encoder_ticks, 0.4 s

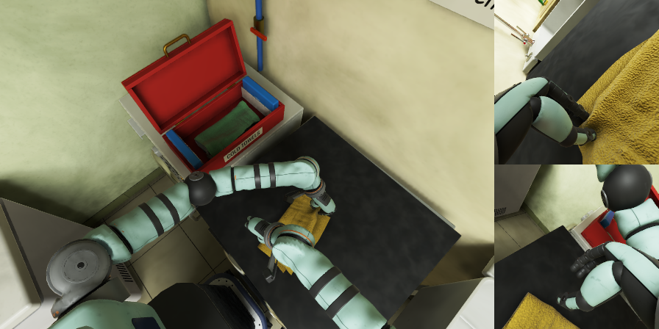R joints 98 35 -87 102 113 -46 0, 397 88 965, 0 0 -100, -7 100 0, 37, tips 13 15 105, 18 64 105, 3 64 106. L joints 71 22 -50 52 106 -72 -26, 605 21 871, 0 0 -100, -25 97 0, 13, tips 12 -14 105, 18 -39 105, 3 -41 106. Torso joints 251. Base. Camera 322 -23 1693, 24 37 -90, 75 -66 -7
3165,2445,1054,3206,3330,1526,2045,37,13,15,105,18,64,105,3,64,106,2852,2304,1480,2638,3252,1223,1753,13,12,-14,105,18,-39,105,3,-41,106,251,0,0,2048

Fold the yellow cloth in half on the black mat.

3165,2445,1055,3206,3331,1525,2044,37,12,15,105,18,64,105,3,64,106,2851,2302,1480,2634,3252,1225,1748,0,13,-35,101,16,-30,100,4,-37,103,251,0,0,2048
